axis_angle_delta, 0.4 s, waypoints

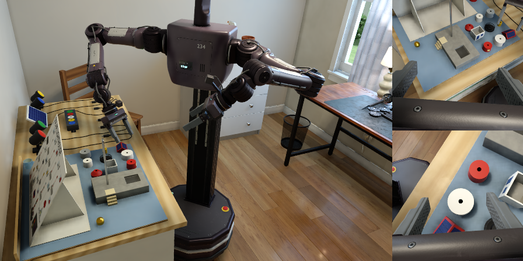R 345 -246 123, 10 55 -83, 98 -19 0, 78. L 490 128 365, 17 -75 -63, -98 -19 -4, 110. Base. Camera 1403 462 879, -82 -28 -50, -35 94 5

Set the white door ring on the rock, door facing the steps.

right position: 0.0 -0.8 -0.2; rotation: 0.78 -0.20 -0.59 12.6
left position: 0.0 0.0 0.0
base: 0.0 0.0 0.0
